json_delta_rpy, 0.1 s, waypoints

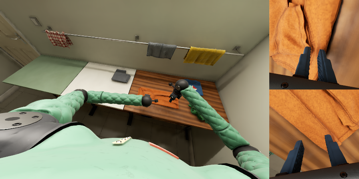R 615 -219 102, 0 0 -100, 82 -57 0, 40. L 590 9 37, 53 -1 -85, -85 3 -53, 15. Base. Camera 133 16 825, 57 14 -81, 24 -97 0

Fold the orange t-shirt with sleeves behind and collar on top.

{"right": {"position": {"x": 0.6, "y": -0.6, "z": 0.1}}, "left": {"position": {"x": 0.4, "y": -0.1, "z": -0.4}}, "base": {"forward": 0.0, "left": -0.4, "turn_left": 0.0}}
